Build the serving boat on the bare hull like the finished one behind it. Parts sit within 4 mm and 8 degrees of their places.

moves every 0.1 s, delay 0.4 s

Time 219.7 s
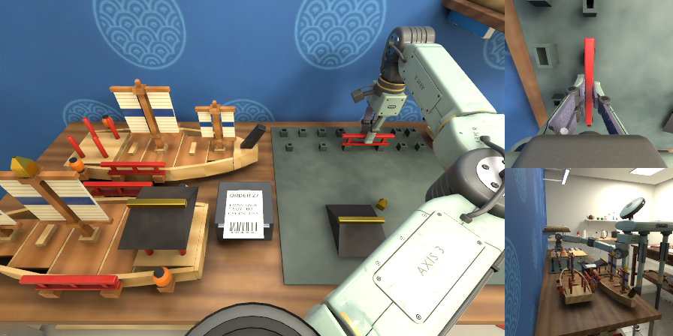C546 R579608389500600500502500400010e572562300 E500546

R470478503498500500500
R454483505497500500500
R442488506496500501500
R436491507495500502500
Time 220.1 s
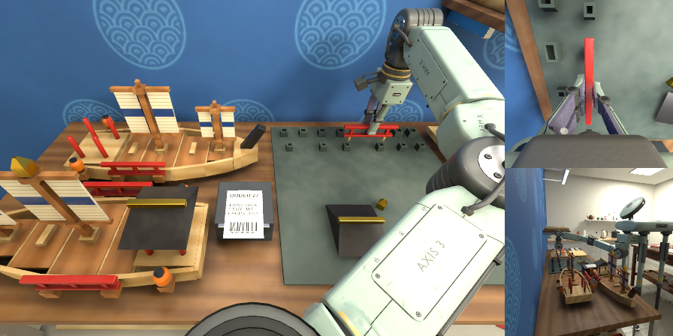C545 R578597389499600500502500400010e569557302 E500546

R435492506494500502500
R435491506494500502500
R434491506495500503500
R435491506496500503500
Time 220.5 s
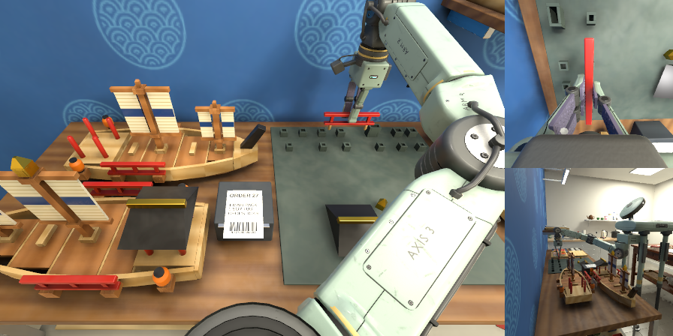C545 R556591391499600496502496400010e562553308 E500546

R435492506496500502500
R435493506
R435494507
R437496507
